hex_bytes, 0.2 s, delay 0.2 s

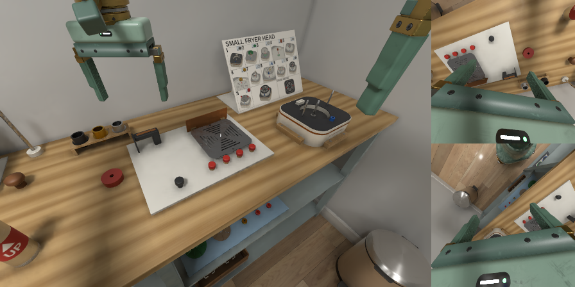R 222 94 172, 0 100 0, -100 0 0, 110. L -161 163 330, 0 100 0, -100 0 0, 110. Base. Head 0 42. Camera 443, 0 66 75, 100 0 0

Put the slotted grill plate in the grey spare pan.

8008008008008008000008008008008008008000008BF7587D7800800
